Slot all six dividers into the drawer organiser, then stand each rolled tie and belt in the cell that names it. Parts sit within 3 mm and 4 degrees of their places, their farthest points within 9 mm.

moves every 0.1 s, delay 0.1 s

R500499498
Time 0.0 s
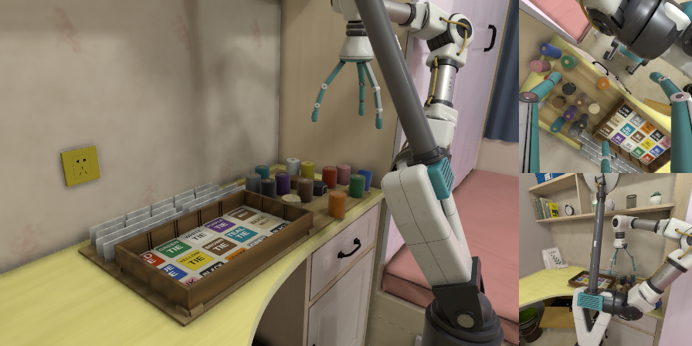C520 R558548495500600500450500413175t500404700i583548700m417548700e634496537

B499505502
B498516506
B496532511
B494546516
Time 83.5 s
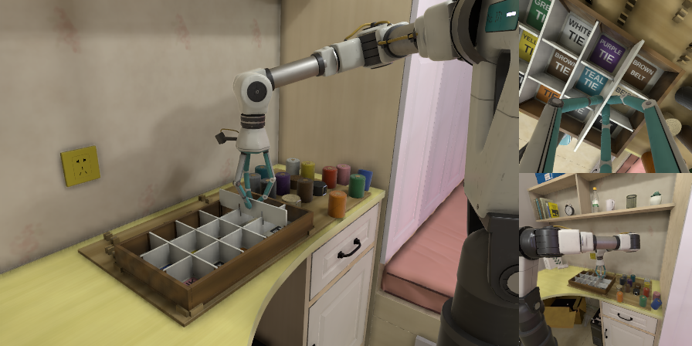C520 R493600472499600499563502577005t500489698i506504698m495504699e574502503

Rt500494500i506503500m494503500
Rt500493500i508504500m491505500
Rt500496501i507503501m492504501
Ri504502501
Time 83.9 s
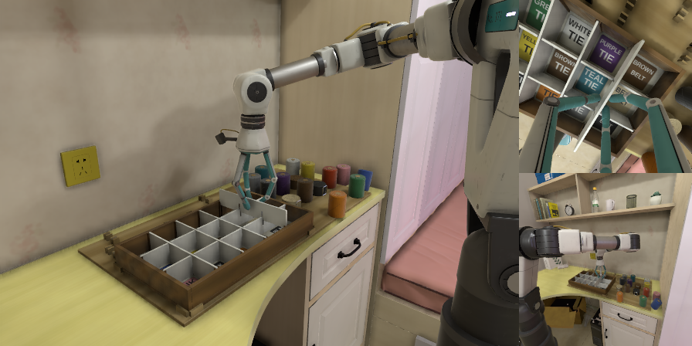C520 R493600472499600499563502577019t500482698i513508698m488508699e574503503

R501496499t500497501i505503501m495502501
R500482498t500491500i509505500m491505500e502492501
R499468496501500500500t500486500i512507500m487507500
R493468489t500484500i514508500m485508500
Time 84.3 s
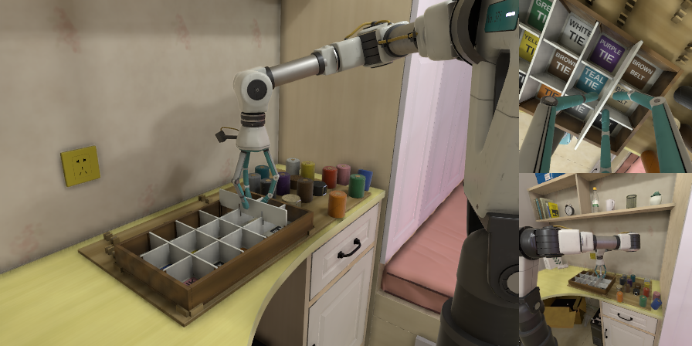C520 R493597472499600499563502577036t500475699i521512699m479512700e574502503

R489479482501500499500t500483500i515509500m485509500
R489493482t500487500i512507500m488507500
R492502488501500499500t500493500i507504500m493504500
R497507494
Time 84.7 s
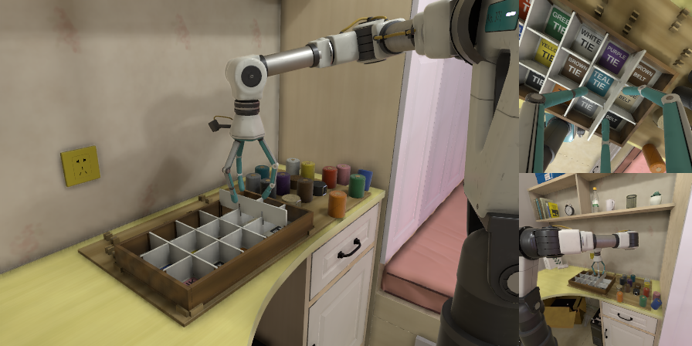C520 R489591468500600500563500577076t500455699i538522699m462522700e570500503

R500511497
R500518498
R500525499
R501530499
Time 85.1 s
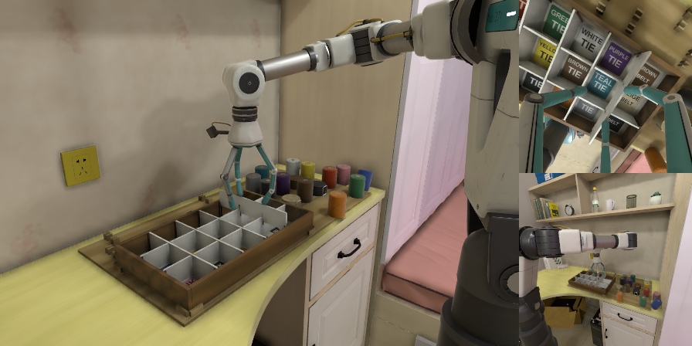C520 R489595467500600500563500577078t500455699i539522699m460523700e568501502

R501530500
R501521499
R501512499
hold
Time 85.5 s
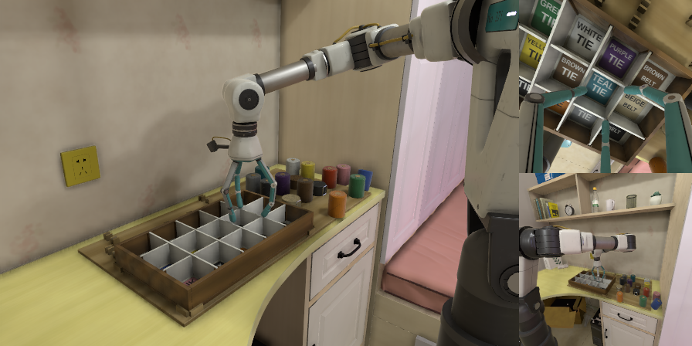C520 R489603467500600501563499577078t500455699i539523699m461523699e566504502

Ri501500501
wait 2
R502494500m500499501
R502483503t500503500i498499501m502498501
R506476515499502501500t500505500i496498500m504497500
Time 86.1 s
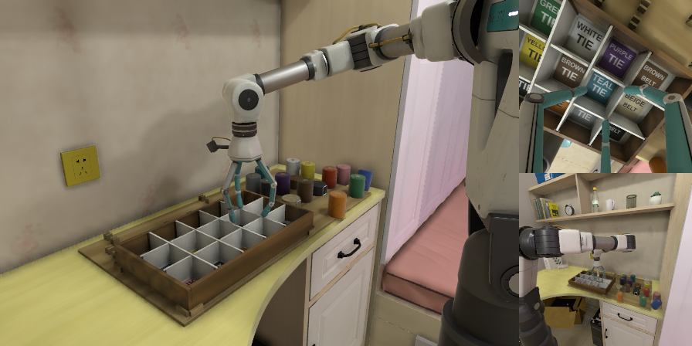C520 R489603467501600501563499577078t500455699i539523699m461523699e566504502

R510475530500504501500t500505500
R515483545500505500500t500505500i495497500m505498500
R516491554500506500500t500504500i496497500m504498500
R517497559500506500500t500504499i495497499m505497499e529493504
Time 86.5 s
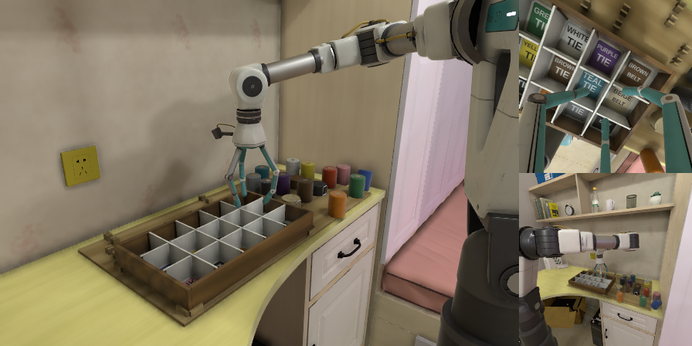C520 R491596476500600501566500575068t500460700i535520700m465520699e573501503

R517499560500507500500t500501500i498499500m501499500e526494503
R517499560500507500500e523495502
R518499560500507500500e521498501
R518499560501506500500e518497501
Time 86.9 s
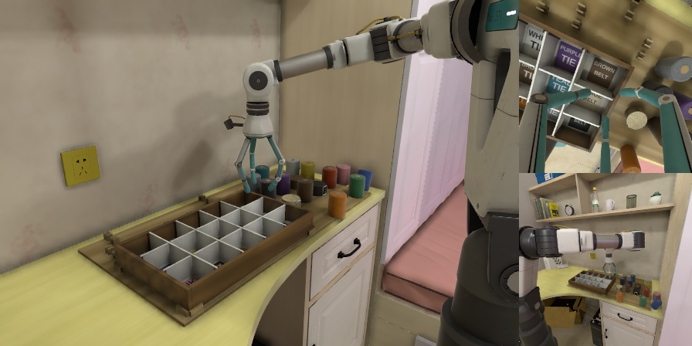C520 R497596496500600500572500570061t500463699i532518699m468518699e582499505

R518499558501506500500
R515499551501505500500
R512498540501505500500
R508498525
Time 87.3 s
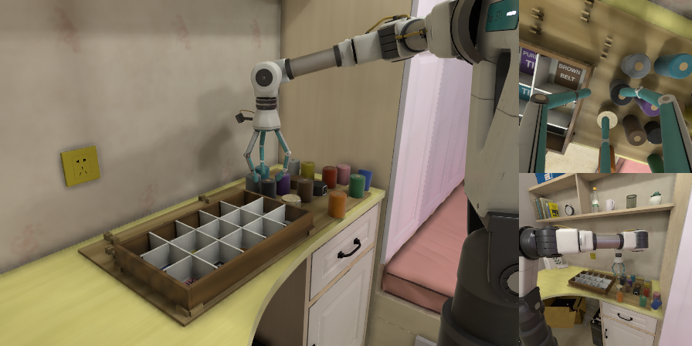C520 R503596516500600500576500564061t500463700i532518700m468518699e588498505

hold
hold
hold
hold
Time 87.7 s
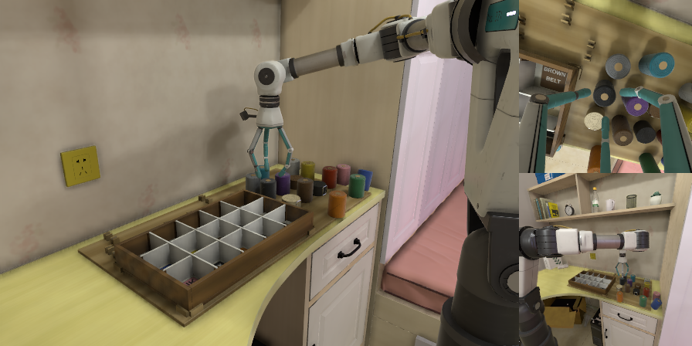C520 R504596523500600500578500562061t500463700i532518700m468518699e589498505

R500507498
R500515498
R500523498499500501500
R499522498
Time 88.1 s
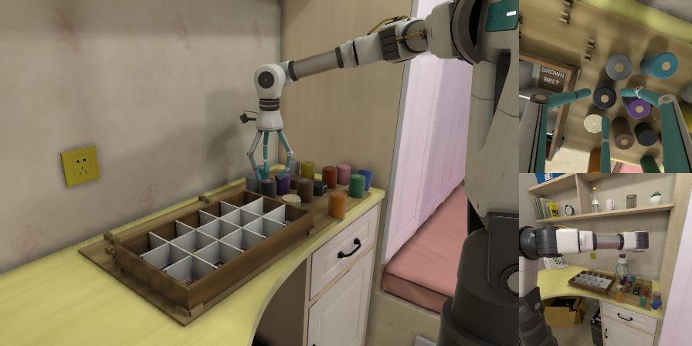C520 R504599523500600501578499562061t500463700i532518700m468518699e588499505

R500516498
hold
hold
Rt500503500i497499500m502499500
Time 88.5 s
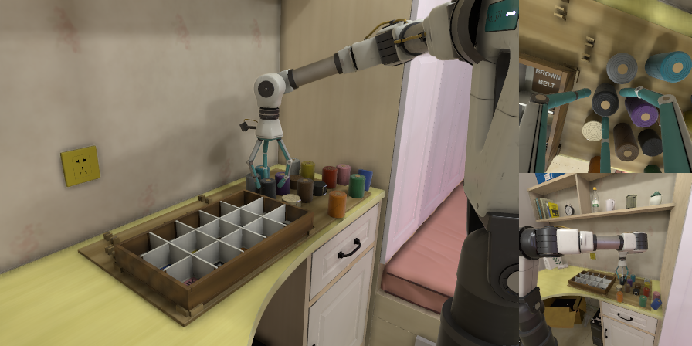C520 R504605523499600500578501562061t500463700i532518700m468518699e587501505

Rt500505500i495497500m504498500
Rt500505500m504498500
Rt500505500i496497500m504498500
Rt500501500i499499500m501499500
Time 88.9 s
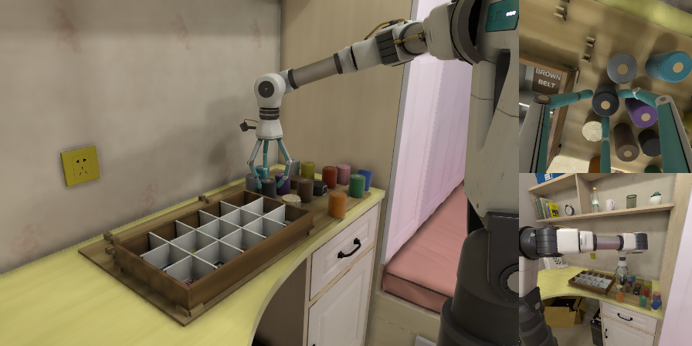C520 R504605523499600500578501562052t500468700i527516700m472517699e587501505

Rt500505499i494497499m506497499
R501496499i494497499m506497499
R501487499t500504499m505497499
R501476498t500503500i496498499m504498500
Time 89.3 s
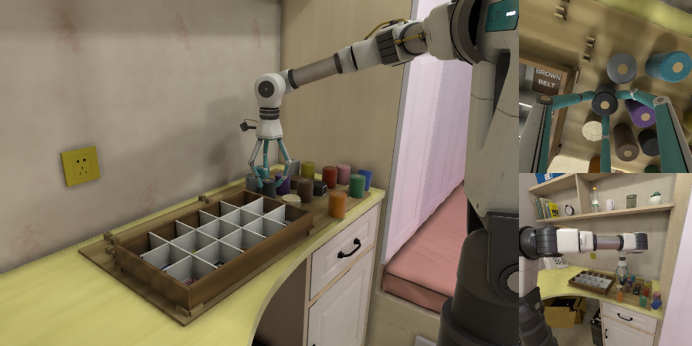C520 R504604523499600500578501562042t500473699i523513699m476514699e587501505

R501468498m502499500
R501467499t500501500i498499500
R501476499t500501500
R501487499
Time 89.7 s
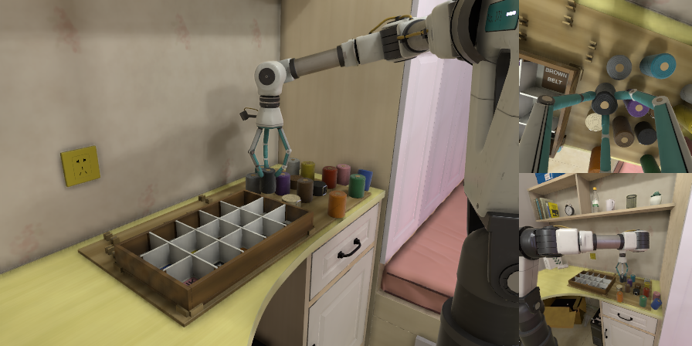C520 R504595523499600500578501562039t500474699i522512699m477513699e589499505

Ri499500500
hold
R500498498m501500500
hold
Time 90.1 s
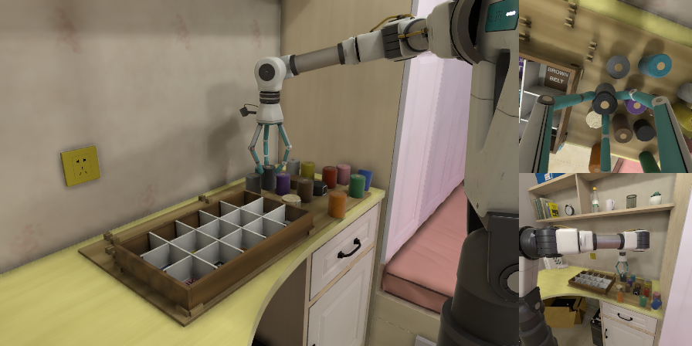C520 R504593523499600500578501562039t500474699i522513699m477513699e590498505

hold
Rm500499500
R500493496
R499481492
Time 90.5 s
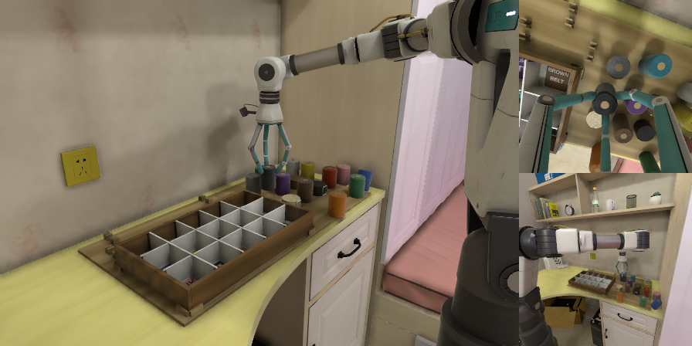C520 R504593523499600500578501562040t500474699i522513699m476513699e590498505

R496474480m501500500
R491475462
R486482446
R483490436e483499500
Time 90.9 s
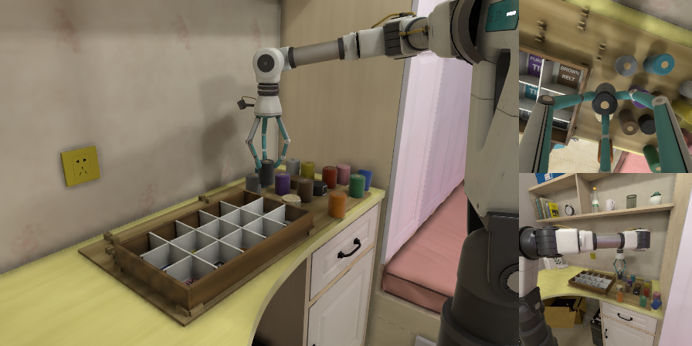C520 R502586515499600500578501562040t500474699i522513699m476514700e590497505

R482495433e481498500
R483498432e476501499
R483498433e473504498
R483498432e470505497
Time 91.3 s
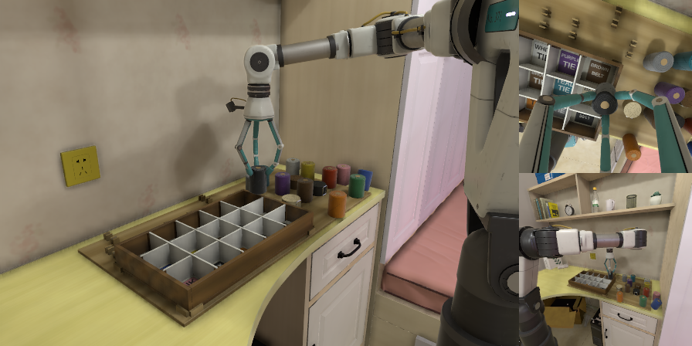C520 R496585493499600500578500562040t500474699i522513699m476514700e584496505

R483499432e467503496
R483499432e463504494
R483499433
R483498433
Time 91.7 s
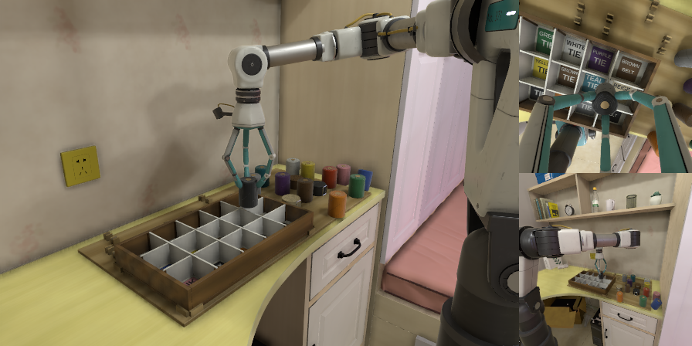C520 R489585470499600500578500562040t500474699i522513699m476514700e573497504

R483498433
R483498432
R483499433
R483499433e450504478
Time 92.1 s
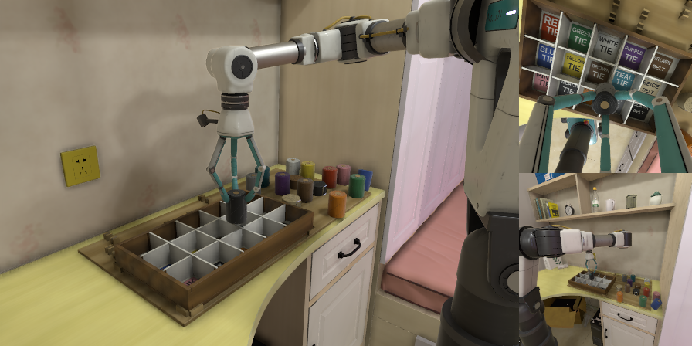C520 R483585448499600500578500562040t500474699i522513699m476514700e557500499

R483503435
R485510441
R488522453
R494533471
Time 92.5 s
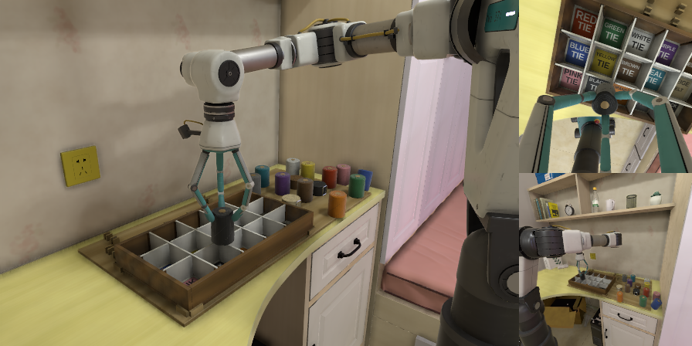C520 R478587427500600500578500562040t500474699i522513699m476514700e540502491

R498538487
R500534497
R501525500
R501515499
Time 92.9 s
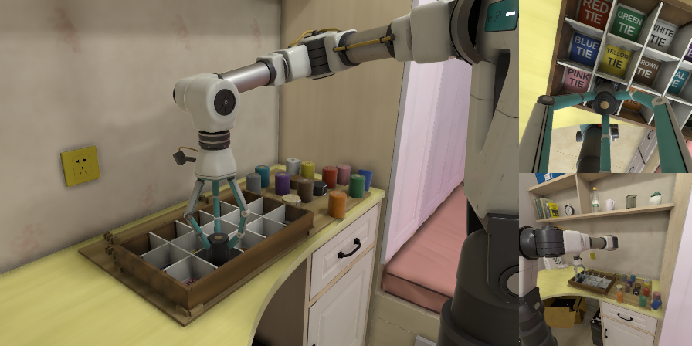C520 R476599422500600500578500562040t500474699i522513699m476514700e534508487

R501508499t500499500i500499500m500500499
Rt500496500i503501500m498501500
Rt500493500i506504500m495503500
Rt500493500i507505500m495503500
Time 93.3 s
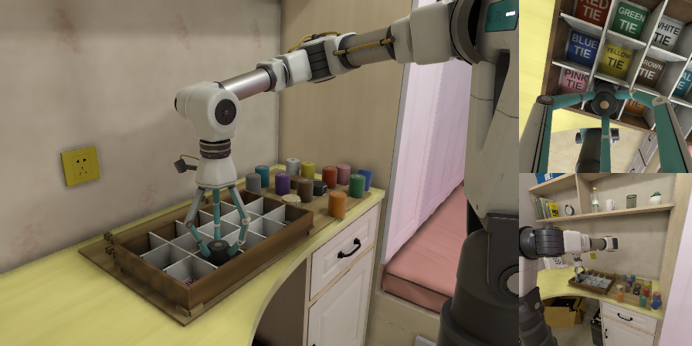C520 R476602422499600500578501562043t500472699i523513700m475514699e534510486

Ri505503500
Rm498501500
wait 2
R501486500
R502475504t500498500i502501500m498501500
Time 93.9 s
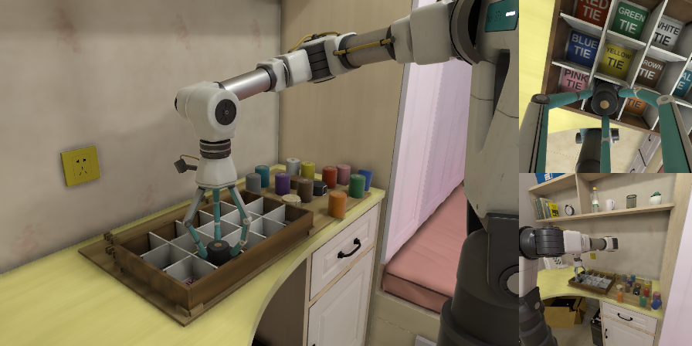C520 R476602422499600500578501562055t500466699i529517700m471517699e534510486

R504472522
R507479541i502501500m498501500
R509489558e539487524
R510495565
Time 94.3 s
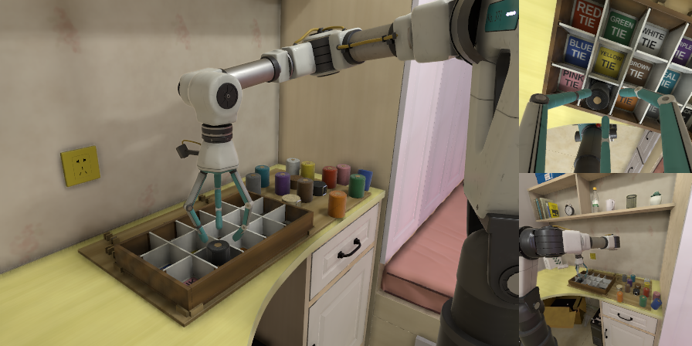C520 R477595428499600500578501562059t500464699i531518700m469518699e539506490

R510499568
R511500568
R511500568501500499500
R511500568
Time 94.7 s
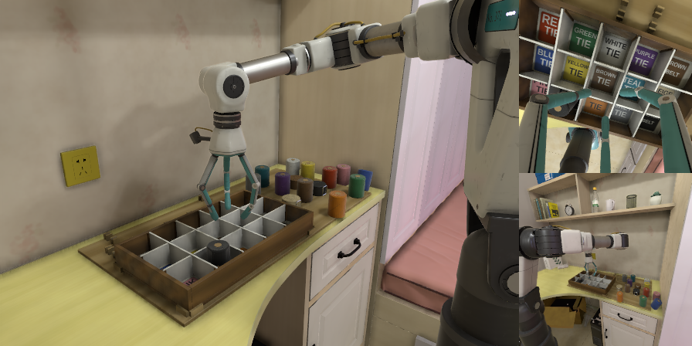C520 R480594451499600499578501562060t500464699i531518700m469518699e554503498

R510500567
R510500567
R510500568
R511500568e526494506
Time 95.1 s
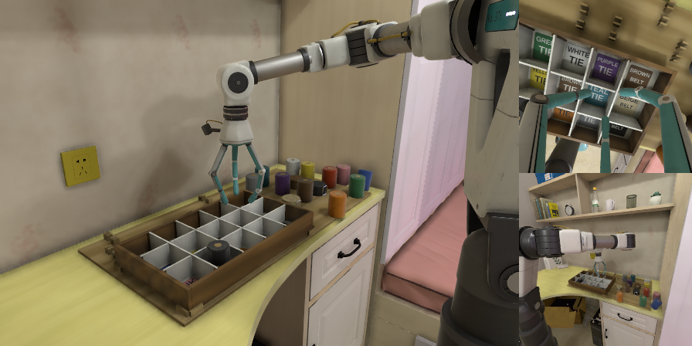C520 R484595474500600500578500562060t500464699i531518700m469518699e566502502

R511500568
R511500568
R510500567
R511500568
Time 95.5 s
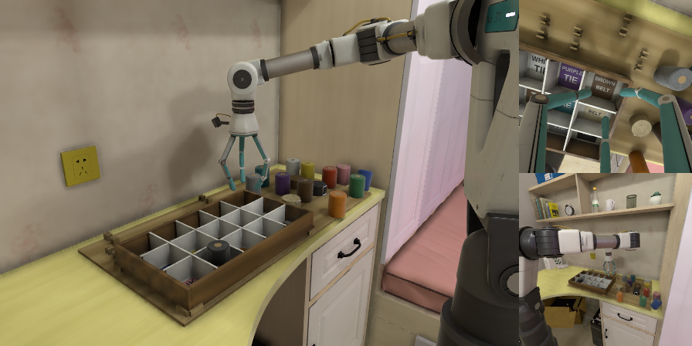C520 R487595498500600500578500562060t500464699i531518700m469518699e574500504

R510500567
R510499566
R509500558
R508499548
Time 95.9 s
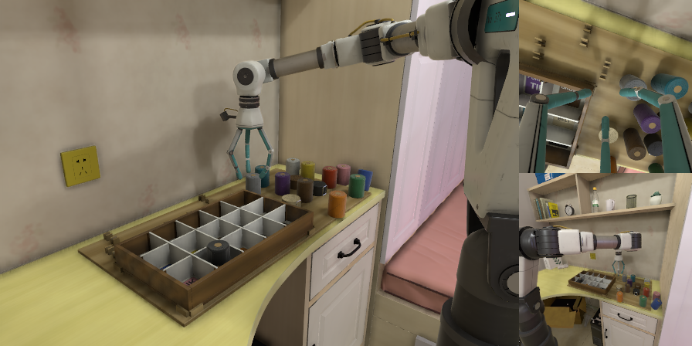C520 R490596522500600499578500562060t500464699i531518700m469518699e575501504

R505499529
R503498513
hold
hold
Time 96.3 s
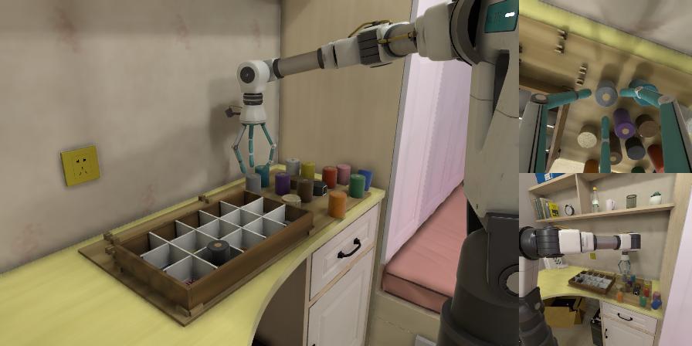C520 R492596535500600500578500562060t500464699i531518700m469518699e574502504

hold
R500507499
R500515499
R500522498
